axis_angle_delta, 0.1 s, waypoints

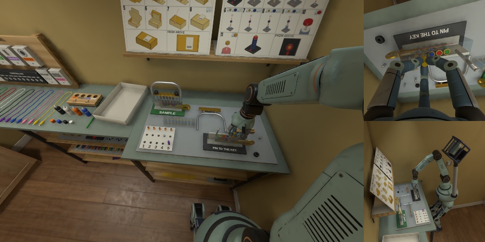R 392 -15 140, 1 -1 -100, 66 75 0, 7, tips 0 -11 146, 11 5 146, -9 5 146. Base. Camera 46 217 665, 60 6 -80, 10 -100 0

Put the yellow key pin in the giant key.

position: 0.0 0.0 0.0; rotation: -0.15 0.09 -0.98 0.4; gripper: 0.0; thumb: 0.0 1.0 -0.5; index: -1.3 -0.8 -0.8; middle: 1.4 -0.8 -0.9
base: 0.0 0.0 0.0
